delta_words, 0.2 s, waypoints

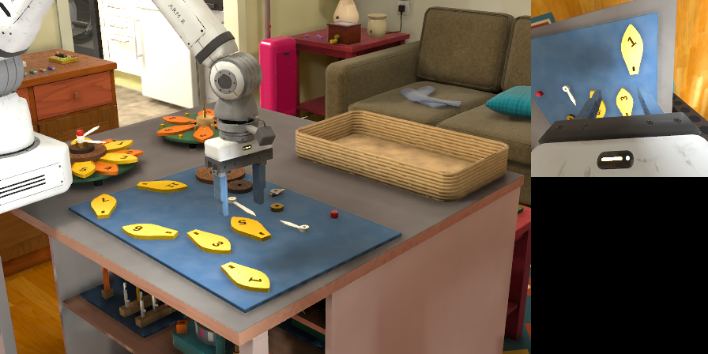R -55 503 1182, 0 100 0, -79 0 -61, 66. Base. Camera 625, -1 36 93, 100 2 0

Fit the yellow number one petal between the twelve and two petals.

R right 6 down 22 near 47 ccw 2 B500500500
